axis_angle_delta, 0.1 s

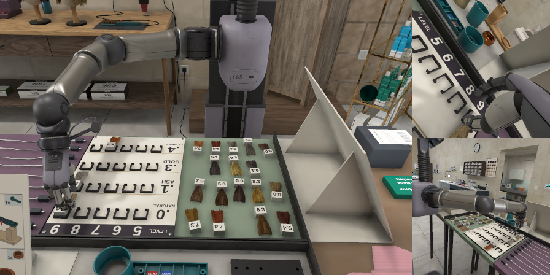R 566 -432 928, -9 0 -100, 99 15 -9, 34, tips 12 16 104, 20 62 105, 5 63 105, -9 34 54. Base. Camera 1037 -125 1433, -82 0 -58, -1 100 1

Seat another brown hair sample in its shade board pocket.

position: -1.4 7.4 0.8; rotation: 0.01 -0.08 1.00 16.2; gripper: 3.4; thumb: 0.0 0.0 0.0; index: 0.0 0.0 0.0; middle: 0.0 0.0 0.0; ring: 0.0 0.0 0.1
base: 0.0 0.0 0.0
